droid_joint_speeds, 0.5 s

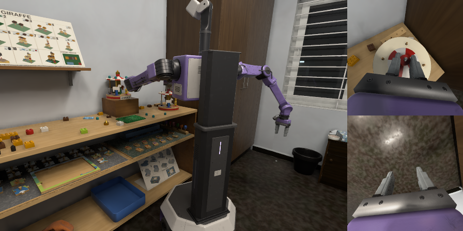R joints 144 84 -75 67 49 -41 -25, -15 -729 652, 0 0 -100, 100 7 0, 60. L joints 66 31 112 114 -114 -95 -97, 552 9 962, 67 -25 -70, -36 -93 0, 27. Torso joints 706. Base. Camera -896 618 1120, 88 -40 -24, -41 -91 3

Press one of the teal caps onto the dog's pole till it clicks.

[0.00, 0.00, 0.00, 0.00, 0.00, 0.00, 0.00, 0.36, 0.04, -0.01, 0.02, 0.00, 0.06, -0.04, 0.01, 0.57, 0.000, 0.000, 0.000, 0.000]
